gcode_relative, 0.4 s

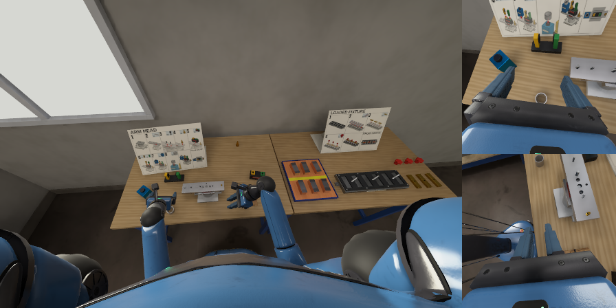R 361 -22 151, -1 64 -77, 100 1 0, 26. L 428 310 144, 68 19 -71, 3 -97 -24, 94. Base. Camera 102 -8 889, 60 -4 -80, -7 -100 0

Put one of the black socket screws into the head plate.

M100 (base) -19.3 -21.3 0.1
